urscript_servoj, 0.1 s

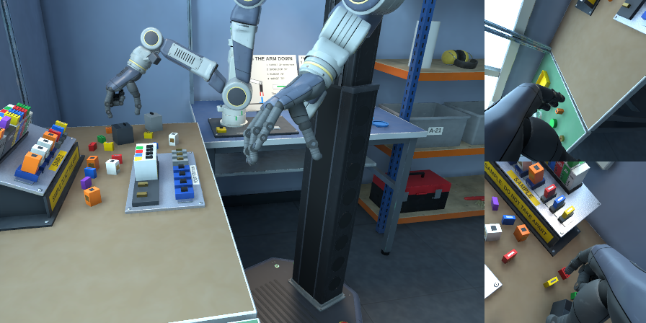R joints 42 10 -4 107 20 -85 -30, 423 -384 921, 0 0 -100, 100 -8 0, 44, tips 15 6 124, 14 87 125, 7 43 74, -10 40 66, -21 40 59. L joints -81 30 116 142 0 -93 -77, 341 280 1004, 15 36 -92, -92 38 0, 96, tips 15 12 123, 21 -106 124, 4 -106 125, -13 -107 122, -28 -104 102. Torso joints 658. Base. Camera 727 716 1244, -52 -75 -40, -83 56 3
servoj([0.7255, 0.1666, -0.0621, 1.8615, 0.3529, -1.4749, -0.5167]) # right
rq_move(138) # right
set_thumb([0.015, 0.006, 0.124]) # right
set_index([0.014, 0.087, 0.125]) # right
set_middle([0.007, 0.043, 0.074]) # right
set_ring([-0.010, 0.040, 0.066]) # right
set_little([-0.021, 0.040, 0.059]) # right
servoj([-1.4057, 0.5260, 2.0197, 2.4721, 0.0057, -1.6253, -1.3490]) # left
rq_move(0) # left
set_thumb([0.015, 0.012, 0.123]) # left
set_index([0.021, -0.106, 0.124]) # left
set_middle([0.004, -0.106, 0.125]) # left
set_ring([-0.013, -0.107, 0.122]) # left
set_little([-0.028, -0.104, 0.102]) # left
set_torso([0.658])
set_base([0.000, 0.000, 0.0000])

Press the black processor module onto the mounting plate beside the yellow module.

servoj([0.8565, 0.2456, -0.0542, 1.7409, 0.4531, -1.4951, -0.6960]) # right
rq_move(137) # right
set_ring([-0.010, 0.040, 0.065]) # right
servoj([-1.4083, 0.5282, 2.0238, 2.4720, 0.0059, -1.6228, -1.3513]) # left
set_base([0.000, 0.000, 0.0002])
